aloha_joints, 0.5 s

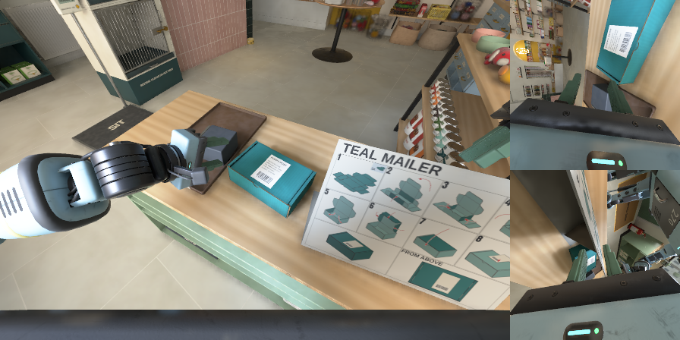R joints 141 74 -106 86 -44 101 -43, 437 -406 286, -23 60 -76, -80 32 50, 30. L joints 86 49 -66 130 34 -54 -46, 523 86 211, 68 -55 -49, -37 31 -87, 50. Torso joints 392. Base. Head 0 50. Camera 196 0 540, 64 0 -77, 0 -100 0
[1.495, 0.852, -1.143, 2.268, 0.600, -0.938, -0.798, 0.45, 2.455, 1.291, -1.855, 1.505, -0.765, 1.756, -0.744, 0.27, 0.392, 0.000, 0.000, 0.000, 0.000, 0.880]

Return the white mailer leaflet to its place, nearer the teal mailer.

[1.499, 0.853, -1.142, 2.269, 0.604, -0.939, -0.799, 0.45, 2.598, 1.277, -1.838, 1.306, -0.756, 1.854, -0.583, 0.27, 0.390, 0.000, 0.000, 0.000, 0.002, 0.879]
